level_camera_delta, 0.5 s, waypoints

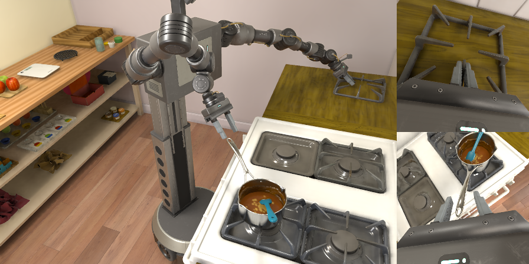R 76 731 976, 43 77 -48, -74 0 -67, 50. L 847 934 1677, 67 64 -36, -47 0 -88, 7. Base. Camera 1988, -3 60 80, 100 5 0

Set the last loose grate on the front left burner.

R500500500 L495433490500500500493
